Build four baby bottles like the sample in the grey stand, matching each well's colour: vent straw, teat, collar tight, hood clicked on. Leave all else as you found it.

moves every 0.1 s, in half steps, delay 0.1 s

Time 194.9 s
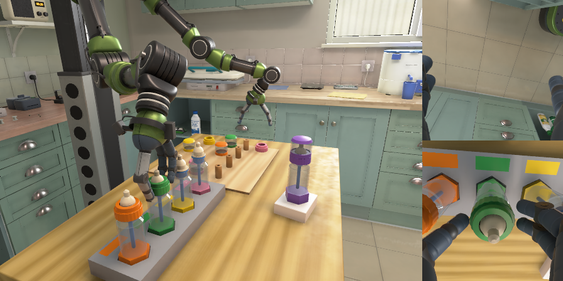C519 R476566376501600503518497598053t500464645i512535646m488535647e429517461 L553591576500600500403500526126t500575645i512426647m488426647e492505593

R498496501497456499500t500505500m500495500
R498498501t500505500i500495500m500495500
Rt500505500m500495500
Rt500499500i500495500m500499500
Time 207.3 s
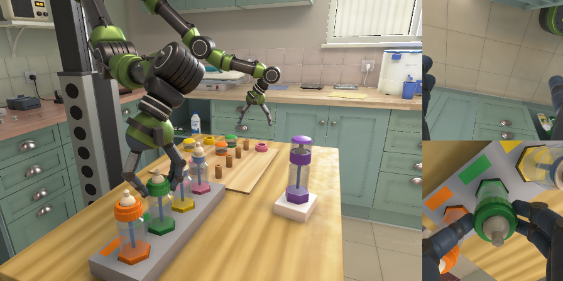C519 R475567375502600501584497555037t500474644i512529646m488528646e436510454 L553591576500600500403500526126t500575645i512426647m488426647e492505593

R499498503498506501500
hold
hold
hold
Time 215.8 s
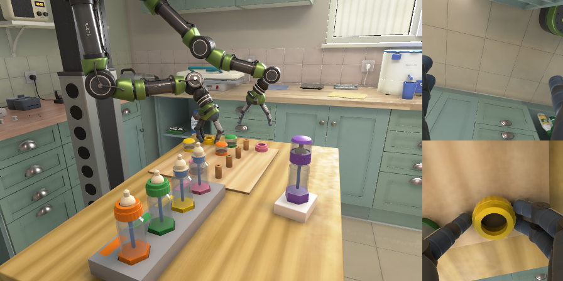C519 R499594522500600500417500556043t500469645i512530646m488529646e402532504 L553591577500600500403500526126t500575645i512426647m488426647e492505593

Rt500499500i500496500m500501500
Rt500503499i500498500m500498500
R497494499t500509498i500495499m500494499
R497482499t500514496i500492498m500490498
R497468490i500491498
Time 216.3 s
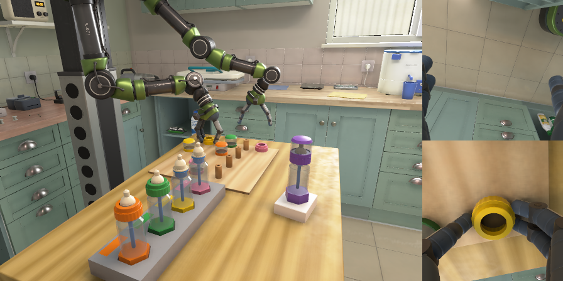C519 R499594522500600500417500556040t500471645i512529646m488528647e402532504 L553591577500600500403500526126t500575645i512426647m488426647e492505593

R495456473500504500500t500513497i500489498m500489498
R493448447500508500500
R489442418500512500500m500489497
R488442394500516500500
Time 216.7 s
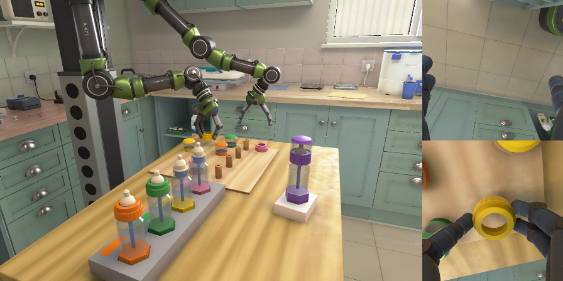C519 R498586517500600500419500558039t500472645i512528647m488528647e401533504 L553591577500600500403500526126t500575645i512426647m488426647e492505593

R484444378500520500500
R483446371498522501500
R483448367498522501500
R483450367498522501500
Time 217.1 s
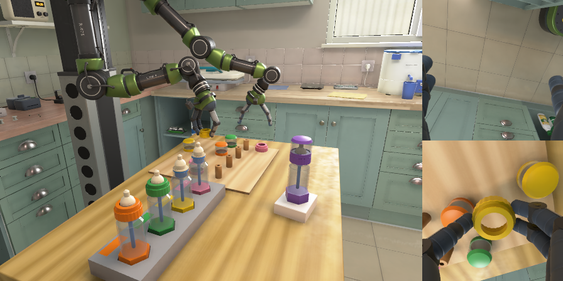C519 R496577496500600501426499567039t500472645i512528647m488528646e397533503 L553591577500600500403500526126t500575645i512426647m488426647e492505593

R482450365500522500500
R482450365498522501500
R484450364498522501500
R485450366498520501500
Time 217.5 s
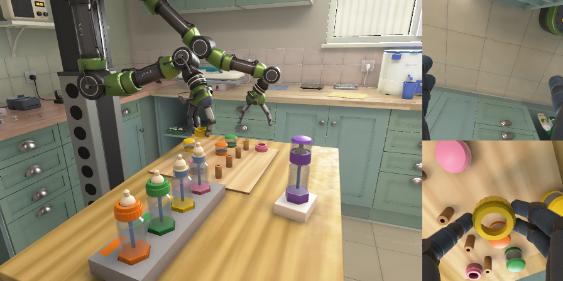C519 R493568470499600501436499577039t500472645i512528647m488528646e400533503 L553591577500600500403500526126t500575645i512426647m488426647e492505593

R484450364498520501500
R482450365500518500500
R482450365500516500500
R483450367498514501500
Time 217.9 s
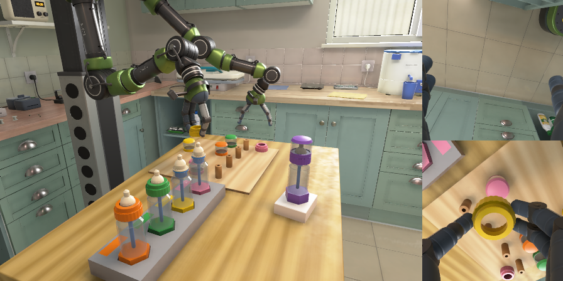C519 R491561450499600502444498583039t500472645i512528647m488528646e406532500 L553591576500600500403500526126t500575645i512426647m488426647e492505593

R483450367498514501500
R482452365498512501500
R482454365500512500500
R482460365500510500500
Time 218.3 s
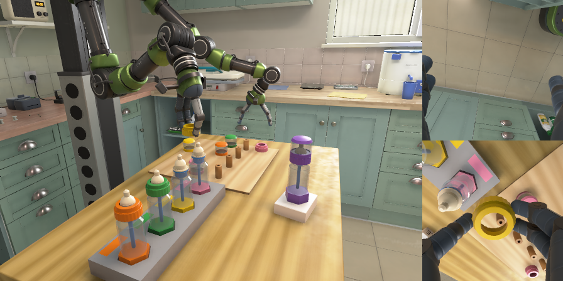C519 R488552427499600502451498587039t500472645i512528647m488528646e416530491 L553591576500600500403500526126t500575645i512426647m488426647e492505593

R482466365
R483478376498506501500
R484494391
R489512418
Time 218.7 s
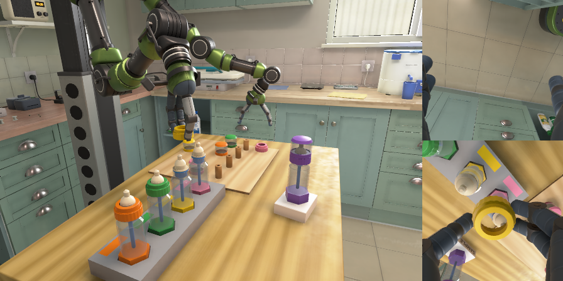C519 R486548404499600502455497589039t500472645i512528647m488528646e423526478 L553591576500600500403500526126t500575645i512426647m488426647e492505593

R491526448
R495526473
R497518490
hold
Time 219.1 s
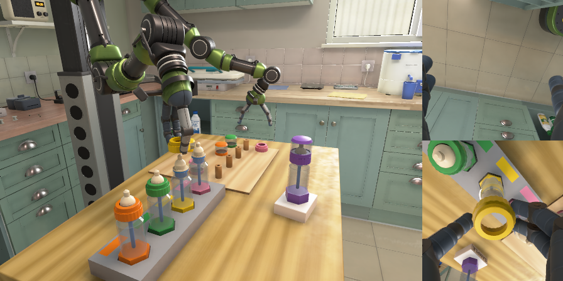C519 R485552395499600502455498589039t500472645i512528647m488528646e425523472 L553591576500600500403500526126t500575645i512426647m488426647e492505593

hold
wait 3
R497496504
R498496505
R498496505
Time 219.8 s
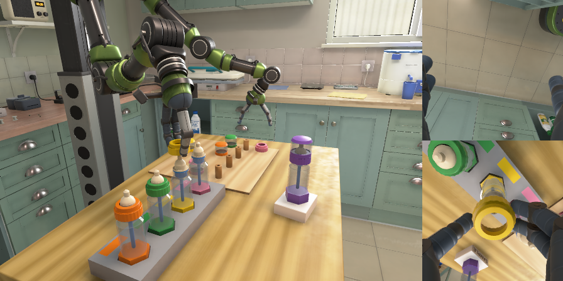C519 R485552395499600502455498589039t500472645i512528647m488528646e425524473 L553591576500600500403500526126t500575645i512426647m488426647e492505593

hold
hold
hold
R499508503
R499520503
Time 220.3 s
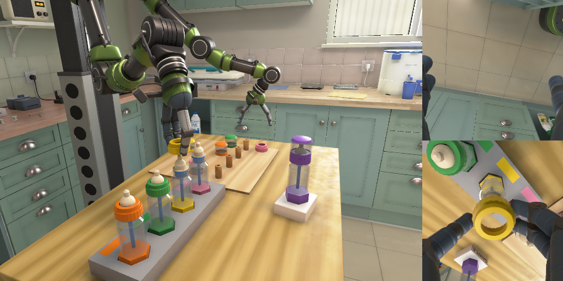C519 R485552395499600502455498589039t500472645i512528647m488528646e425524473 L553591576500600500403500526126t500575645i512426647m488426647e492505593

R497534504
R497540504
R498542501499500498500
R498538501
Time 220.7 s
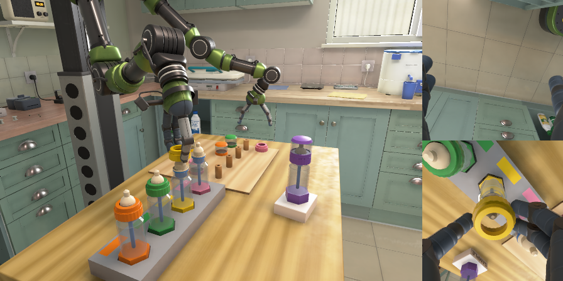C519 R485558395499600502455498589039t500472645i512528647m488528646e423525474 L553591576500600500403500526126t500575645i512426647m488426647e492505593

R496530502
R497524504t500512497i500489497m500490498
R499516503
R499512503
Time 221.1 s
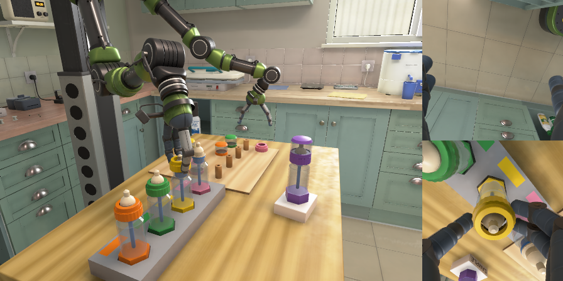C519 R485564395499600502455498589039t500472645i512528647m488528646e423525475 L553591576500600500403500526126t500575645i512426647m488426647e492505593

hold
hold
hold
R496502502500546500500
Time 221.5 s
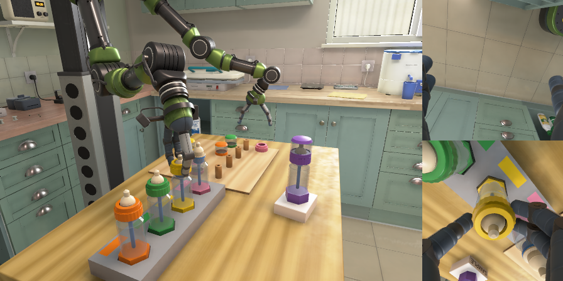C519 R485564395499600501455499589039t500472645i512528646m488528646e422525475 L553591576500600500403500526126t500575645i512426647m488426647e492505593

R496502502500590500500
R496502502500622500500
R496502502500634500500
R496502502500638500500
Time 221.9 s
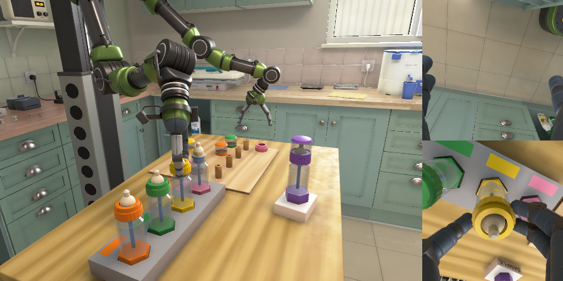C519 R485565395501600502512497599039t500472645i512528646m488528646e427523473 L553591576500600500403500526126t500575645i512426647m488426647e492505593

R496502502499638503500
R497502504499638503500
R497502504499632503500t500509498i500492498m500492498
R496502502499598503500t500503499i500497499m500497499
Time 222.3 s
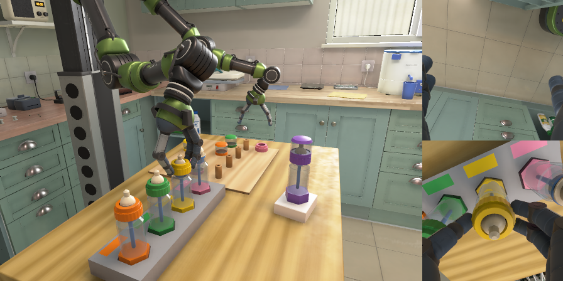C519 R485565395502600501573497568039t500472645i512528646m488528646e434519468 L553591576500600500403500526126t500575645i512426647m488426647e492505593

R496504502501558502500t500499500i500501500m500501500
R496502502501522502500t500498500i500502500m500502500
R496502502500496500500t500497500i500503500m500503500
R498500501500456500500t500496500i500504500m500504500
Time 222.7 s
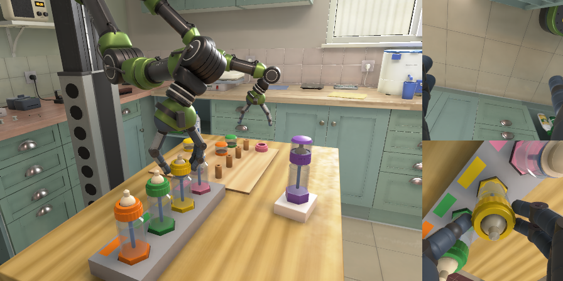C519 R484565395502600501591498541044t500469645i512530646m488530646e438514464 L553591576500600500403500526126t500575645i512426647m488426647e492505593

R498500501500416500500t500495500i500506500m500505500
R498496501500386500500i500504500
R499496503500372500500
R498496501500366500500
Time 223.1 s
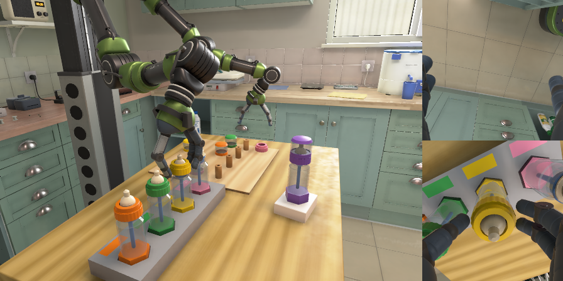C519 R485565395501600503554497584053t500464645i512535646m488534646e432520470 L553591576500600500403500526126t500575645i512426647m488426647e492505593

R498498501497364499500
R498498501497362499500
R500498500497370499500t500504500i500496500m500496500
R500496500496402497500m500495500
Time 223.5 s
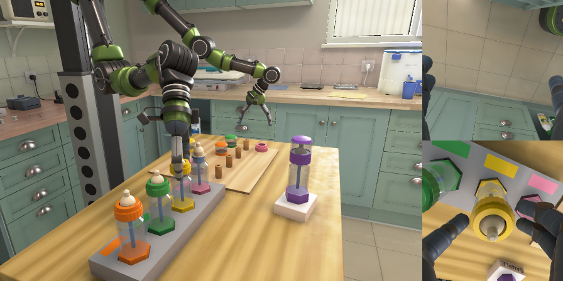C519 R485565395499600503477497597052t500465645i512534646m488534646e424524475 L553591576500600500403500526126t500575645i512426647m488426647e492505593

R499496498496440497500t500504500i500496500
R498498501t500504500i500496500m500495500
R498498501500500500500t500504500i500496500m500495500
R496500502500544500500t500504500i500496500
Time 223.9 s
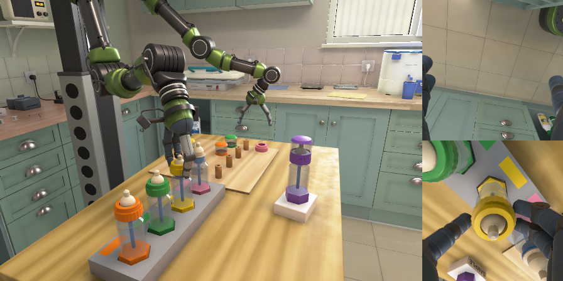C519 R485565395499600502454498589042t500470645i512530646m488528646e422525475 L553591576500600500403500526126t500575645i512426647m488426647e492505593

R496500502500588500500t500500501i500500501m500499500
R496500502500620500500t500505499i500497499m500496499
R496502502500634500500t500510497i500493498m500493498
R496500502498640501500t500514496i500491498m500491498
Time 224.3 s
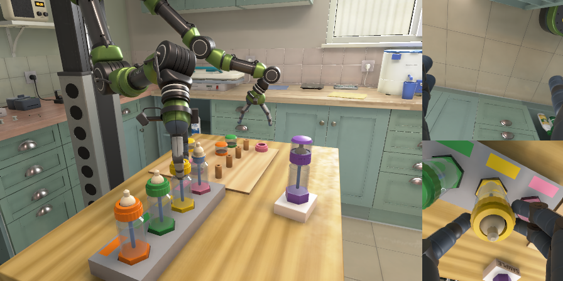C519 R485566395500600503501497600041t500470645i512529646m488528646e425524474 L553591576500600500403500526126t500575645i512426647m488426647e492505593

R496500502498642501500t500512497m500491498
R496500502498642501500t500512497i500490498m500490498
R496500502499634503500t500509498i500493499m500492499
R496498502499598503500t500503500i500498500m500497500
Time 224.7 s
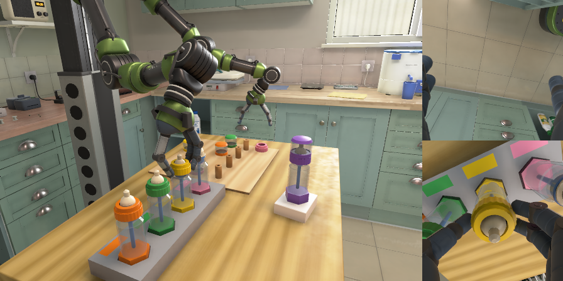C519 R484566395503600501580497559039t500471645i512528646m488527646e436517466 L553591576500600500403500526126t500575645i512426647m488426647e492505593

R496496502501556502500t500499500i500501500m500501500
Rt500498500i500502500m500502500
R498496501500496500500t500497500i500503500m500503500
R498496501500454500500t500496500i500504500m500504500
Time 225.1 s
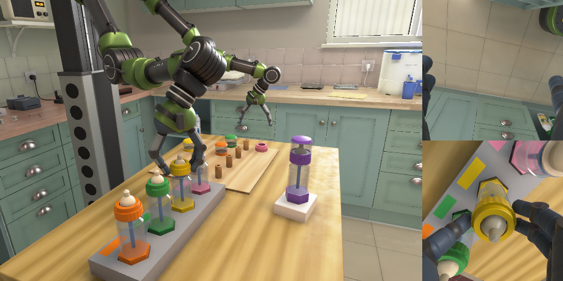C519 R484566395502600501592498538043t500469645i512530646m488529646e438514463 L553591576500600500403500526126t500575645i512426647m488426647e492505593

R499496503500414500500t500496500i500505500m500505500
R499498503500384500500i500503500
R501496502499370498500t500498500
R500496500497364499500
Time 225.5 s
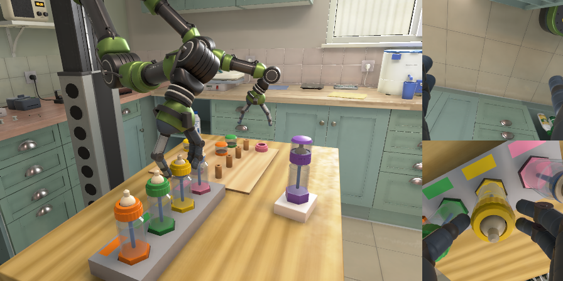C519 R485566395501600503555497583052t500465645i512534646m488534646e433520470 L553591576500600500403500526126t500575645i512426647m488426647e492505593

R498496501497362499500
R498498501497362499500
R498498501497368499500t500504500i500496500m500496500
R499498498496400497500i500495500m500495500
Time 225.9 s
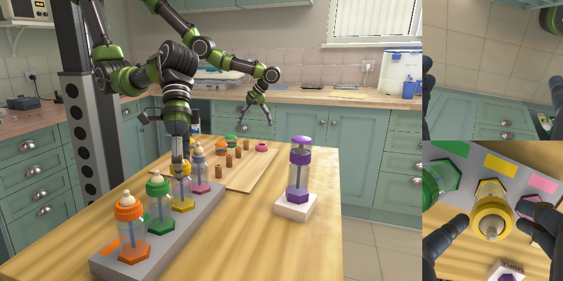C519 R485566395499600503487497599052t500465645i512534646m488534646e426524474 L553591576500600500403500526126t500575645i512426647m488426647e492505593

R499496498496440497500t500504500
R498498501t500504500i500495500m500495500
R498498501500500500500t500504500i500496500m500495500
R496500502500544500500t500504500i500499500m500495500
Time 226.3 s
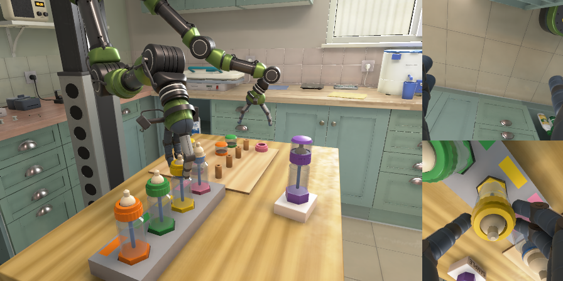C519 R485566395499600502454498589042t500469645i512529646m488529647e422525475 L553591576500600500403500526126t500575645i512426647m488426647e492505593

R496500502500588500500t500501500i500499500m500499500
R496500502500620500500t500506499i500495499m500495499
R496502502500634500500t500511497i500491498m500492498
R496502502498640501500t500513497i500490498m500490498
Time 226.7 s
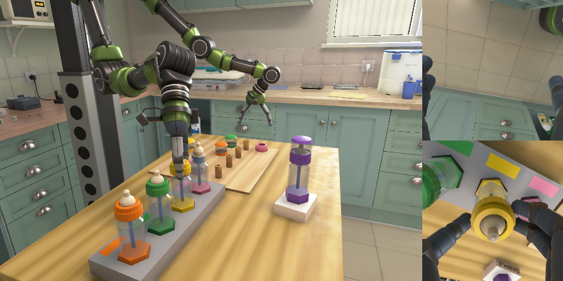C519 R485566395501600503501497600040t500470645i512529646m488528647e425524474 L553591576500600500403500526126t500575645i512426647m488426647e492505593

R496502502499642503500t500513497i500490498
R496500502499642503500m500490498
R496500502499634503500t500509498i500492498m500492498
R496498502499598503500t500503500i500497500m500497500
